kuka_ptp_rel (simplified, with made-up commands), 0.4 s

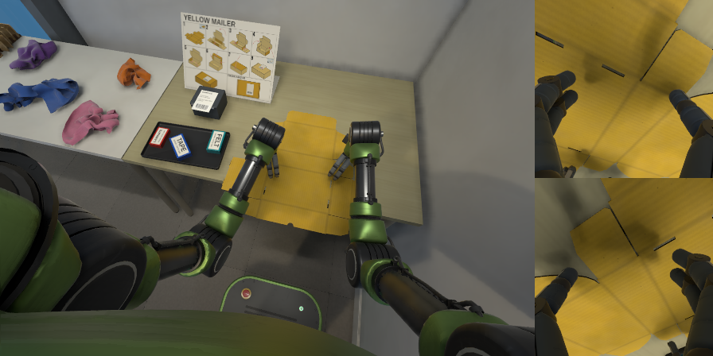R joints -9 20 85 -13 -76 -145, 625 -135 46, -10 16 -98, -90 40 15, 104, tips 0 -62 146, 12 60 147, -12 60 147. L joints -14 12 97 -17 -76 -144, 581 119 46, -3 -10 -99, 93 37 -6, 103, tips 0 61 145, 12 -60 147, -12 -60 147. Torso joints 558. Base. Camera 99 16 806, 47 12 -87, 24 -97 0

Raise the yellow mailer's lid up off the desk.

R: PTP_REL {A1 8.43, A2 4.33, A3 -8.39, A4 14.75, A5 3.24, A6 7.00}
R: GRIP(72.2)
R: SET_thumb({thumb_x 0.0, thumb_y 11.6, thumb_z 0.2})
R: SET_index({index_x 0.0, index_y -10.9, index_z 0.3})
R: SET_middle({middle_x 0.0, middle_y -10.9, middle_z 0.3})
L: PTP_REL {A1 -6.38, A2 -19.00, A3 14.41, A4 -5.54, A5 13.14, A6 20.45}
L: GRIP(87.4)
L: SET_thumb({thumb_x 0.0, thumb_y -7.4, thumb_z 0.3})
L: SET_index({index_x 0.0, index_y 4.9, index_z 0.0})
L: SET_middle({middle_x 0.0, middle_y 4.9, middle_z 0.0})
